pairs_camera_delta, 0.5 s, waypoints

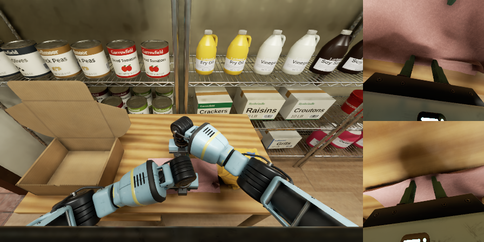R 0 191 684, -1 80 60, 100 1 0, 40. L 4 281 589, 0 63 78, 100 0 0, 43. Base. Head 0 44. Camera 1429, 0 -72 -69

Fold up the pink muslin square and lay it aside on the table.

R: position x=+0 y=+6 z=+4 rotation rx=+0.2 ry=+0.0 rz=-0.1 | L: position x=+0 y=+4 z=+4 grip=-3 | base forward=+0 left=+0 turn_left=+0.0
